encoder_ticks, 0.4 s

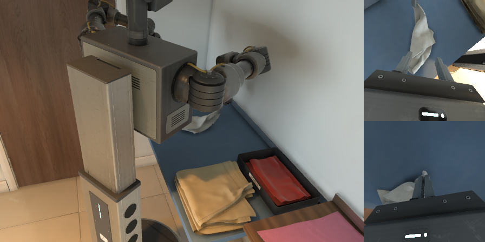R joints 88 1 -115 69 -60 7 -7, 579 -30 103, 3 9 -100, -21 -97 -9, 4. L joints 98 53 -108 121 -47 6 77, 468 201 235, 8 -52 -85, -99 -15 0, 59. Torso joints 796. Base. Camera -611 -678 924, 67 49 -56, 62 -78 5
3054,2055,735,2832,1363,2133,1969,4,3167,2648,820,3421,1516,2120,2922,59,796,0,0,2048

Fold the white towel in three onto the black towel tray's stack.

3129,2123,782,2972,1329,2127,2130,6,3168,2648,820,3422,1515,2120,2924,59,795,0,0,2048
